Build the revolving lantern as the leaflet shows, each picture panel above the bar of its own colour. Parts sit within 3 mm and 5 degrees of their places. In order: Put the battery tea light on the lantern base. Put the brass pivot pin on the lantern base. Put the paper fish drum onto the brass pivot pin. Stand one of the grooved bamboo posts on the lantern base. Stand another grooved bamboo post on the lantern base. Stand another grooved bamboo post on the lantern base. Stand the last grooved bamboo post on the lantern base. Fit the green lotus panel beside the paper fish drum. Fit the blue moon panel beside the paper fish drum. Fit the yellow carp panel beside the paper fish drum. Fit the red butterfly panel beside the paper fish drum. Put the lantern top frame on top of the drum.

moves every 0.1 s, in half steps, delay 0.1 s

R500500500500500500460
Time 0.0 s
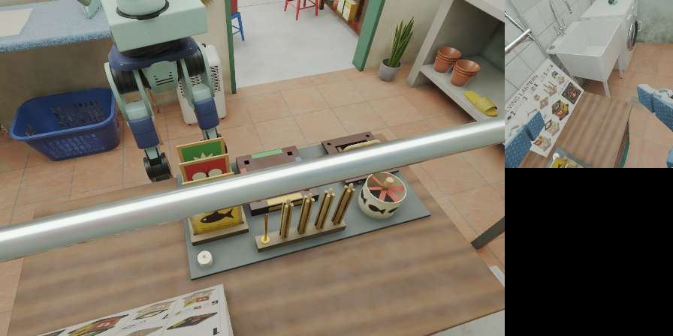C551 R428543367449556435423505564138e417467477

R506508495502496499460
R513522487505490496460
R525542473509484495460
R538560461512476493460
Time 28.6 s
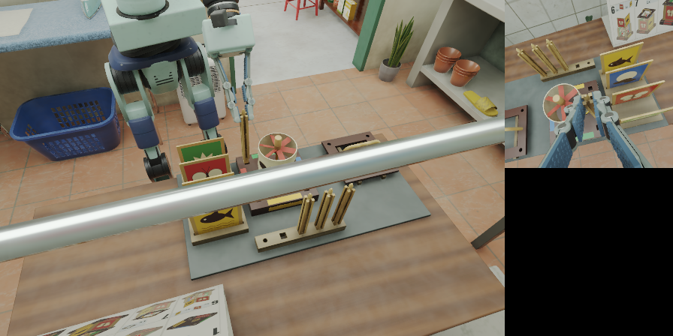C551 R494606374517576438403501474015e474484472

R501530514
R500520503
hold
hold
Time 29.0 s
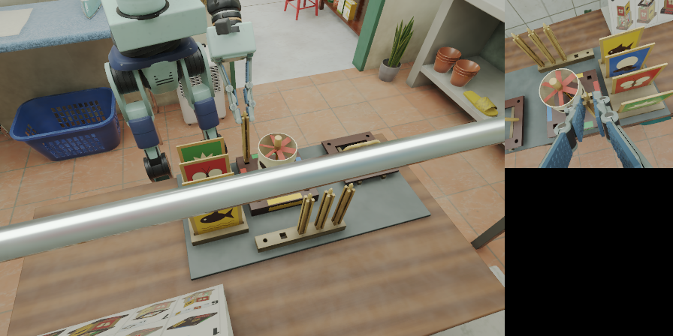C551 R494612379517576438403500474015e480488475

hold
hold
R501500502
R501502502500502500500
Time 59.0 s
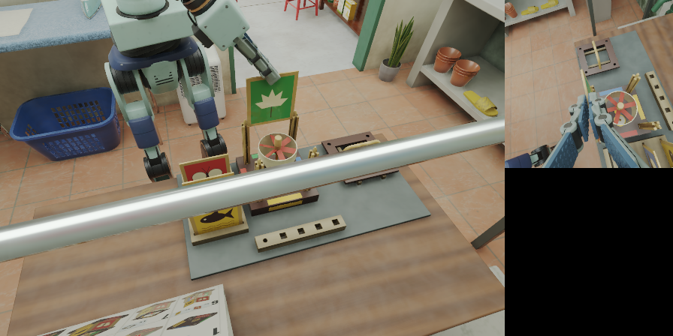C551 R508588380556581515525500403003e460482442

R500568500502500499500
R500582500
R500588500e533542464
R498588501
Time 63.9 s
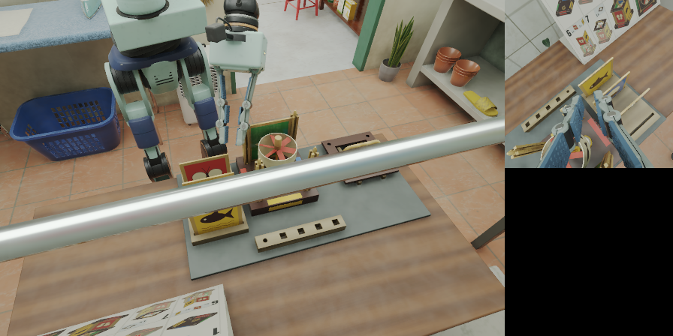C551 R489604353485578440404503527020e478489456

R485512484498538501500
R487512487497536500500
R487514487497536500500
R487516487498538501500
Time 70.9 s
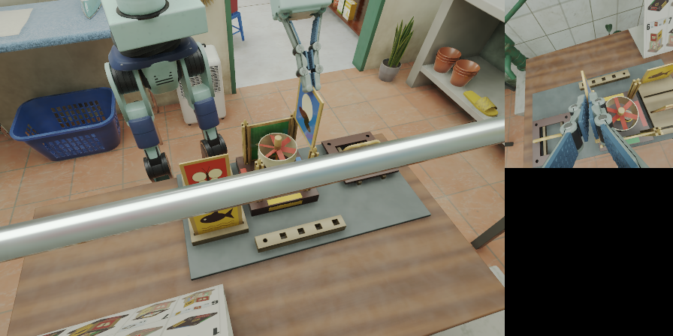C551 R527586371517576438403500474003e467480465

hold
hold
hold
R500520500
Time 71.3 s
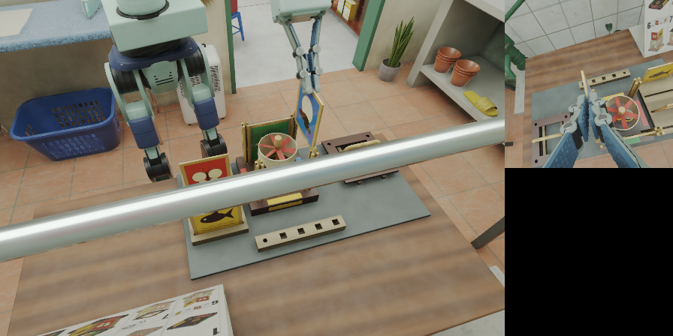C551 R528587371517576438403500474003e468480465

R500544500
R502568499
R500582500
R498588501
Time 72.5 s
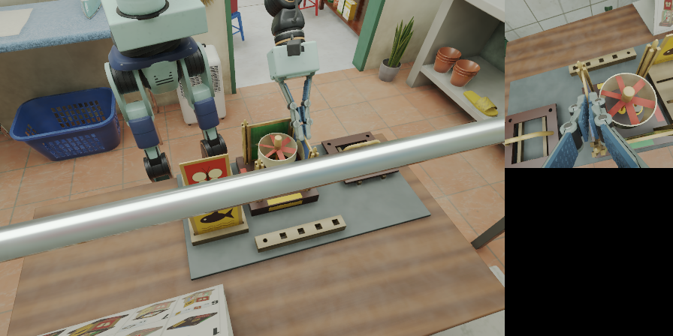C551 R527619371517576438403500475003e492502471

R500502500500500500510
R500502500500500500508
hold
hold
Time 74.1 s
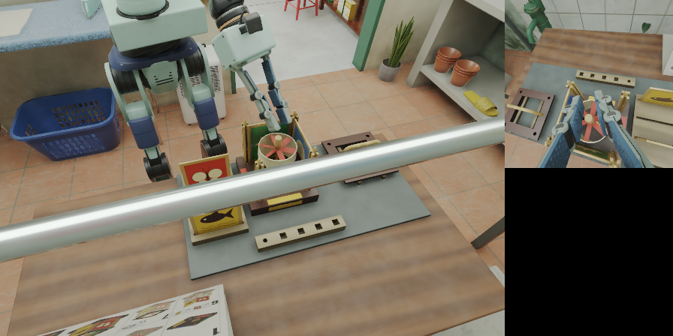C551 R510601362544576452427499431020e472485458

R447500458498464501500
R448504459498464501500
R450504458500462500500
R448506459500462500500
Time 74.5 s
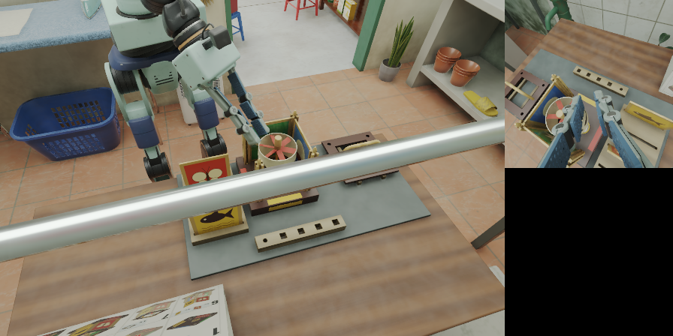C551 R499601353555576465449498414020e469487443

R447508458500464500500
R450508458499464498500
R450510458497464500500
R450514458498464501500e477554424
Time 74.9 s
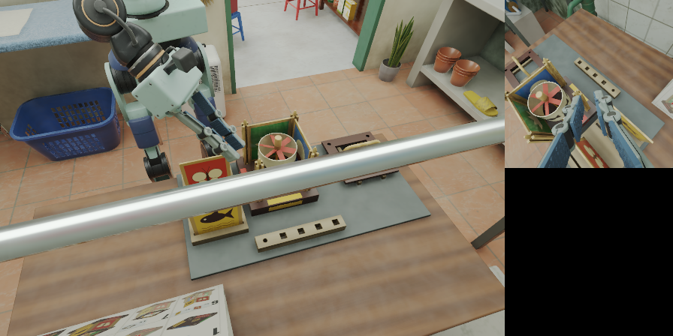C551 R488603344563576482475497403020e465495426

R454520460500464500500e474562424
R455526459499464498500e467566425
R459534461499464498500
R469542466499466498500
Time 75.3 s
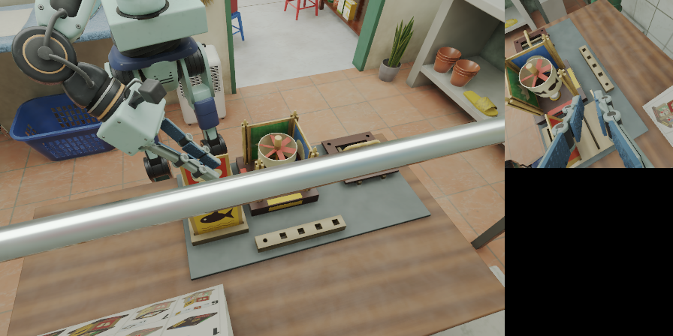C551 R478607335565576499503497400020e459508409

R484546477499470498500
R496546488497474500500
R508542497497484500500
R513540500499494498500
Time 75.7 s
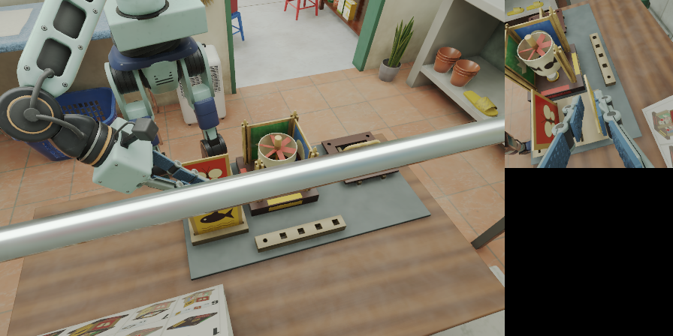C551 R475617331564576513525496403020e453523397

R514534502
R510528500
R506518501
R503508500
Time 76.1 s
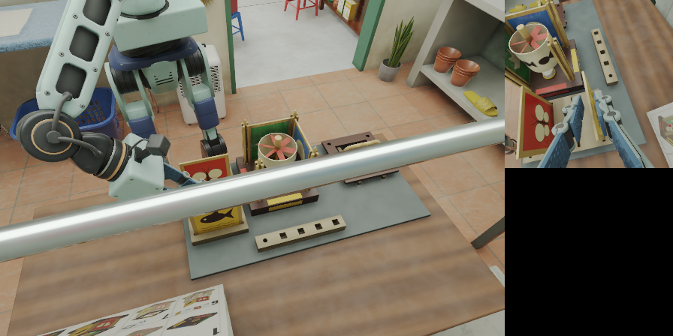C551 R477625331565575514526496403020e453529395

hold
hold
hold
R500498500498500501480
hold
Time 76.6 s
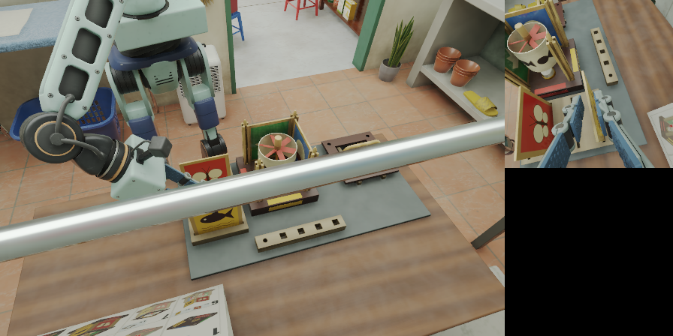C551 R477625331565575514526496403020e453529395

R500500500
hold
hold
hold
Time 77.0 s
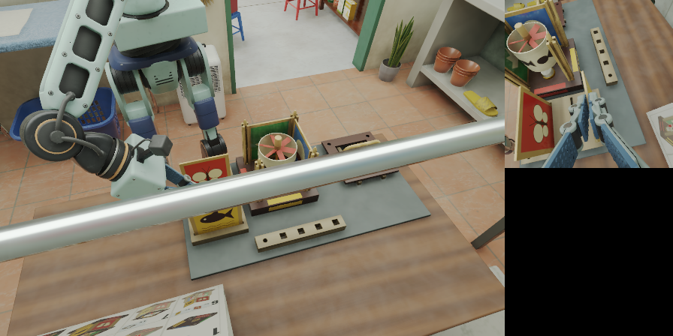C551 R477625331564575513526495403003e453529395

R500492500
R498474501
R504452502
R514434502503500500500
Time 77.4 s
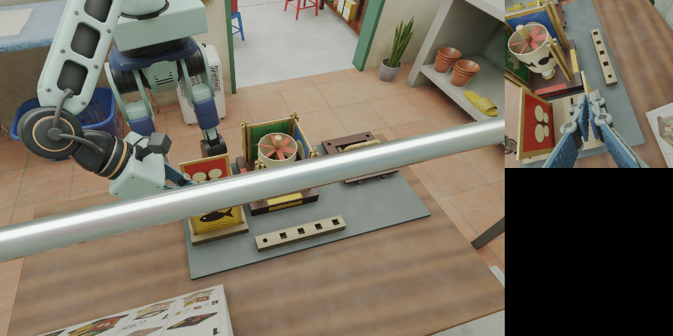C551 R477622331564575513526495403003e453527396

R534426501
R554424498
R570426499
R578428500503500500500
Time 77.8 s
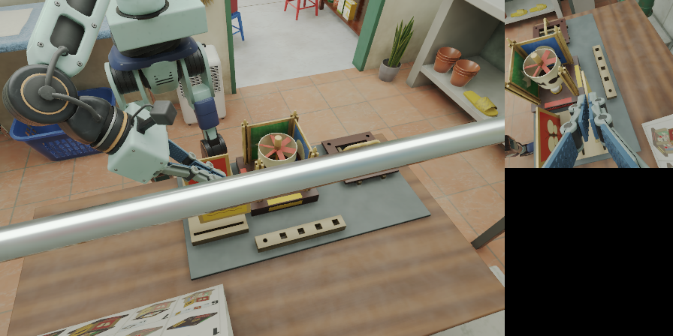C551 R484607331564575514526496403003e456519400

R579432510e529478528
R574432523502500499500e531470537
R566430540502500499500e530458545
R556432553
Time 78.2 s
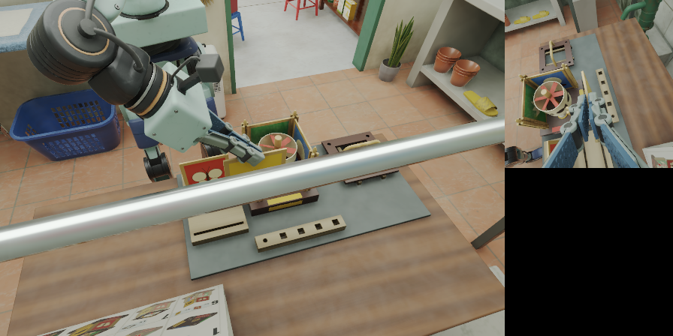C551 R501592334564576515526498403003e462513407

R547442557503500500500
R543454558
R532476548503500500500
R523500536
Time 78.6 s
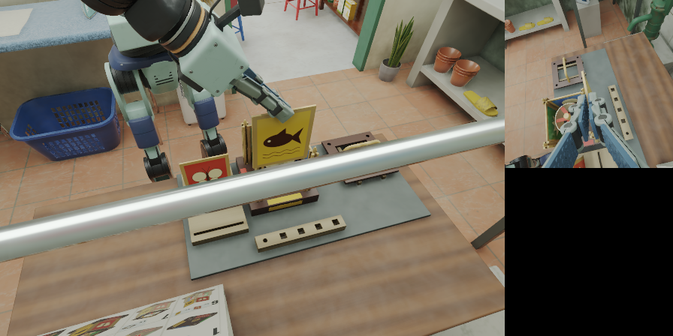C551 R512579346564575516525499403003e467502419

R513518520
R505522506
R501518502
R500508500
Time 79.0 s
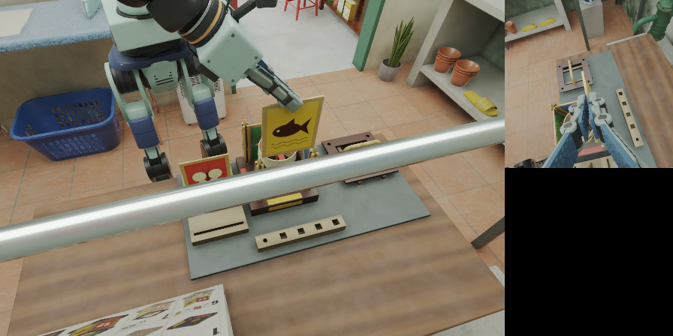C551 R515581351564575516525500403003e468500423

hold
hold
R500504500
R500508500
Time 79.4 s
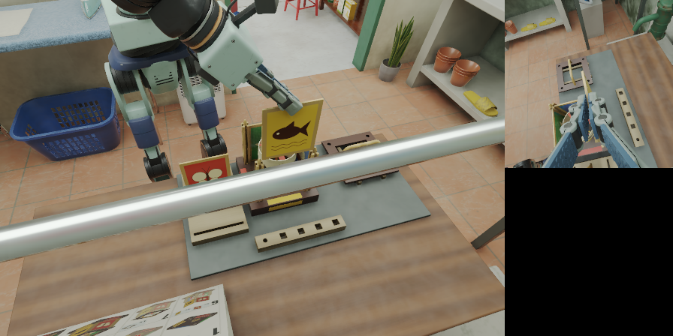C551 R515582351564575516525500403003e469500422

R500510500503500500500
R500510500
R500510500
R500508500
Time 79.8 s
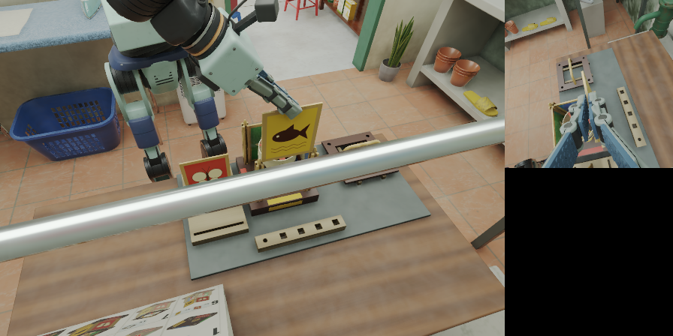C551 R515584351564575517525501403003e469502421

R500508500
R500508500
R500508500
R499506498
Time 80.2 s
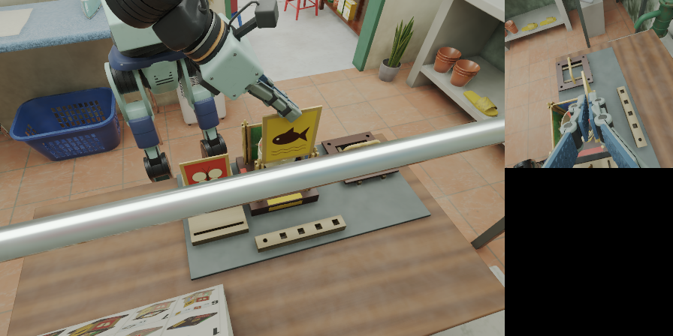C551 R515586351564575517525501403003e469502421

R499504498
hold
hold
R500520500
R500544500
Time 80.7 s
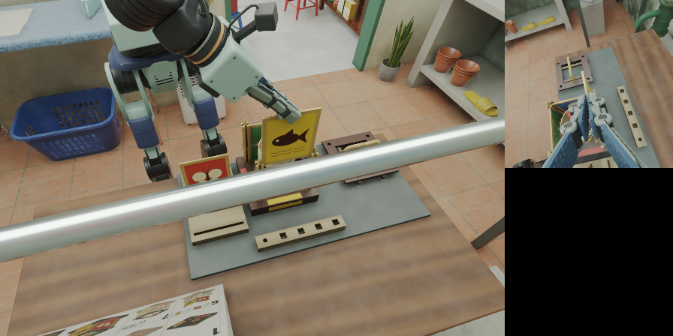C551 R515587351564575517525501403003e469503421

R500568500
R500582500
R500588500
R500586500e517544479
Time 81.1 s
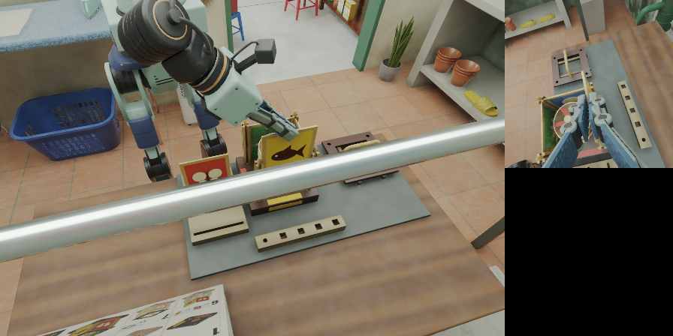C551 R515600351564575518525501403003e471508417

R498570501
R498552501
R500532500
R500520500
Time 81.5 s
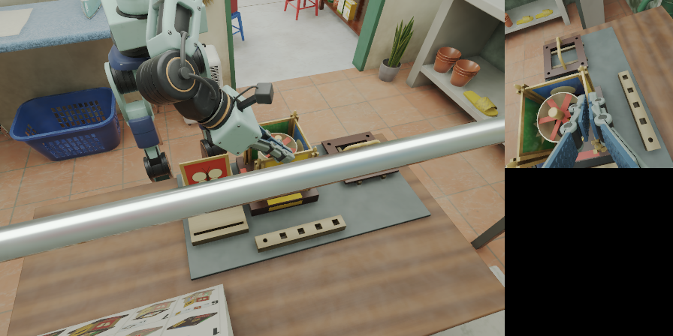C551 R515616351564575517525501403003e473516413

hold
hold
R500504500500500500510
R500504500500500500508
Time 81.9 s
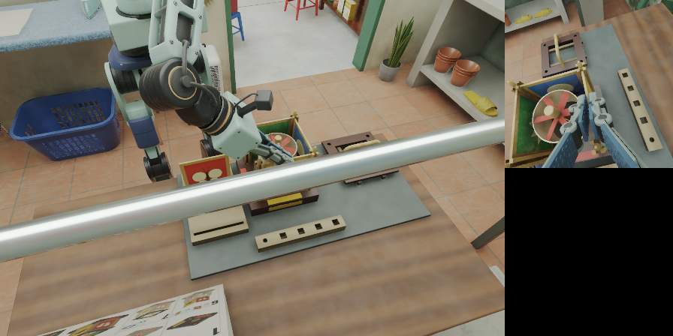C551 R515618351564575517525501403003e474518412

hold
hold
R498496501
R496480498
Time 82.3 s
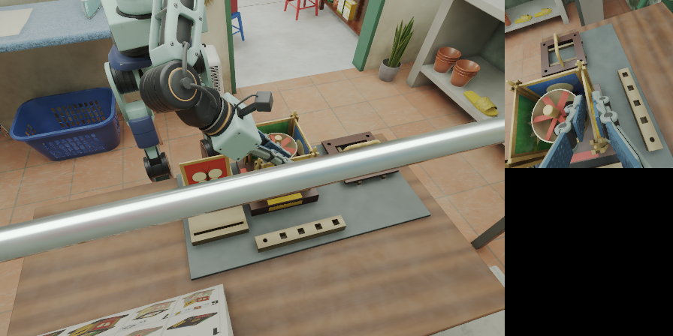C551 R515619351564575517525501403014e473518412

R490462497500500500506
R479446499498500501500
R467440500
R446448502498498501500
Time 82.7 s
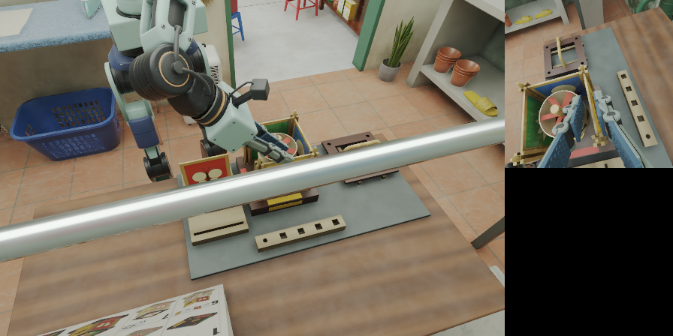C551 R513611351564575517525500403020e472513414

R424464506497498502500
R407486511e477476503
R400506515498500501500
R397522517497498502500
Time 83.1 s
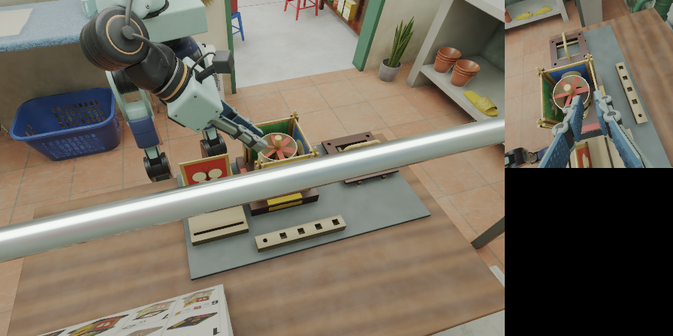C551 R497603352563576515525498403020e467505416

R401530516497498502500
R408536516498500504500
R423542515498500504500
R446548512
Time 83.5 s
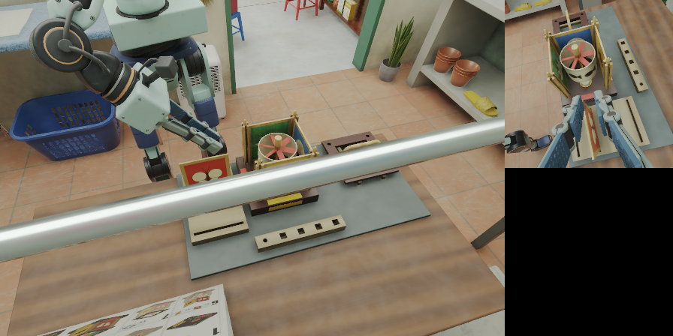C551 R476609355562578513525496403020e460504412

R475548510500498503500e502528480
R498546504
R510542503
R511532501
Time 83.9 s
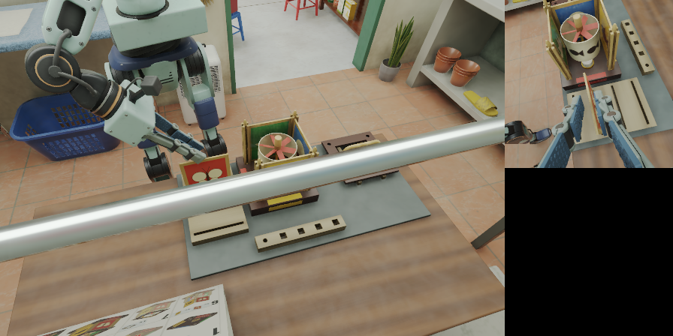C551 R469619357561579513526496404020e460509408

R508524501
R504512499
hold
R500500500
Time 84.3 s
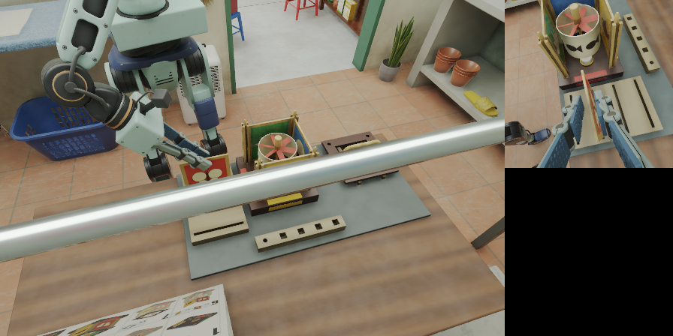C551 R471625357560579513526496404020e460512407

hold
R501500502500500500480
hold
R500500500
hold
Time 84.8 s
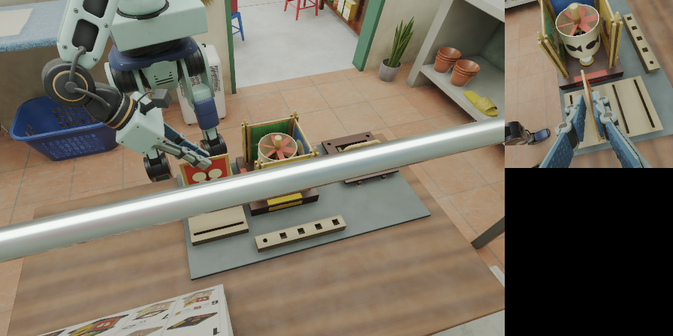C551 R471625358560579513526496404008e461512407

hold
hold
R500496500
R500480500
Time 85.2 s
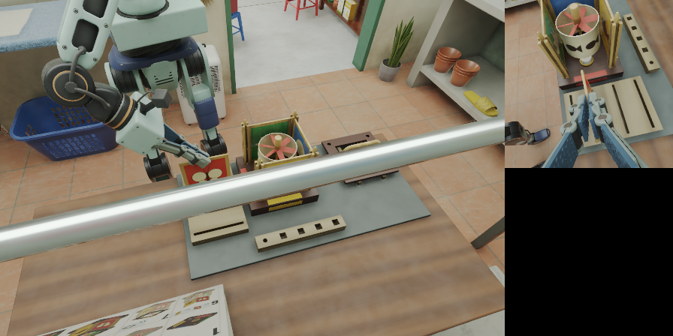C551 R471625357560579513526496404003e461512407

R500464503499502498500
R500456503501510494500
R501454502504520489500
R502454499505526486500
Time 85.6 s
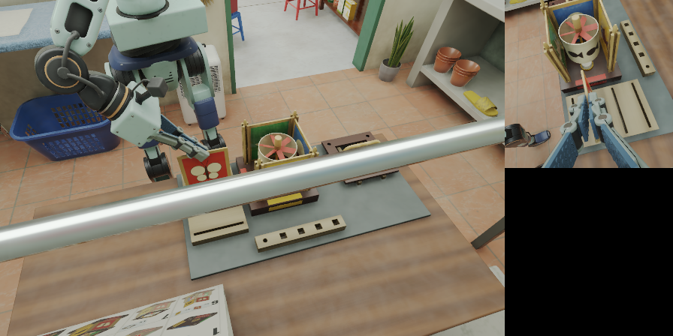C551 R471618358562578511523495403003e459507409

R501454502503530485500e487464523
R501450502502534486500e489460531
R504448502500534487500e487454538
R507448502500534487500e489450544
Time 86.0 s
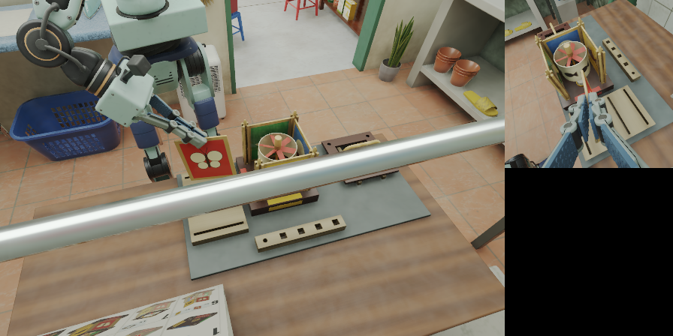C551 R471608358571571497499496400003e456499415

R507448502500536490500
R510448503501536492500
R511446501499536493500
R514446502499538496500
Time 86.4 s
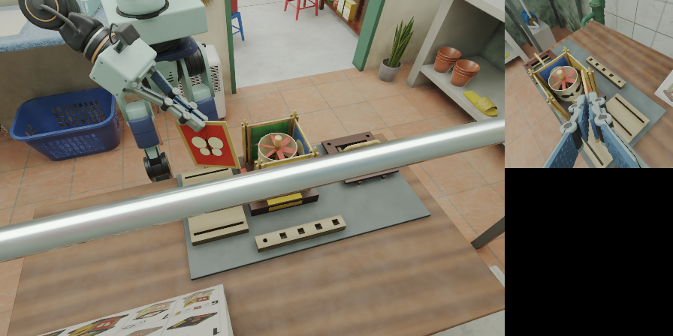C551 R472596358573565477473497404003e453488426

R515450503500538497500
R519452505502536499500
R525454506501536502500
R531460507502538503500
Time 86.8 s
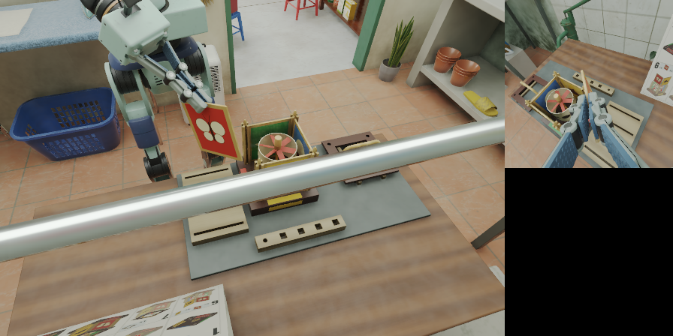C551 R476585359565563457446498416003e448476445

R536466507504538502500
R541474506505536504500
R545482508506536505500
R546488510509536505500
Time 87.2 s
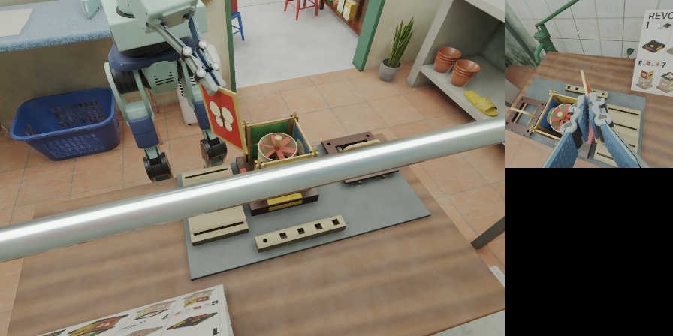C551 R484578361549566443425499434003e438469461

R547494512512536506500
R546502510513536507500
R543508507513534507500
R531518504512530503500
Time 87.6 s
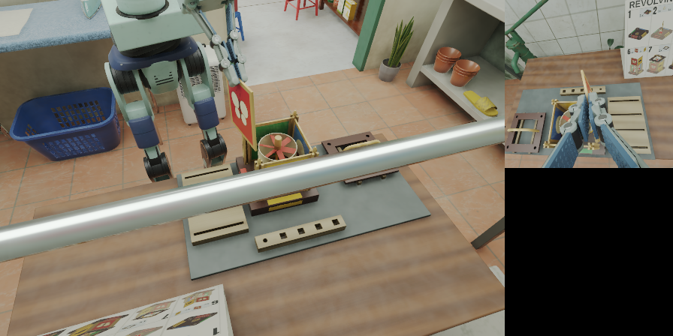C551 R495576363527574438408499460003e442469464

R518526504511524501500
R507524502507514502500
R500518500503506500500
R497510500
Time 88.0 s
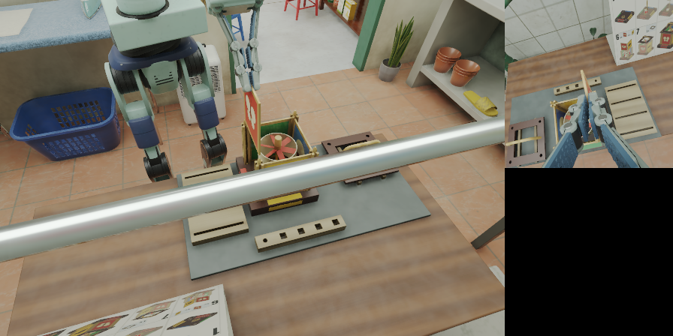C551 R499581364516579440403500474003e449472463

hold
hold
hold
R500504500
R502508499501500502500
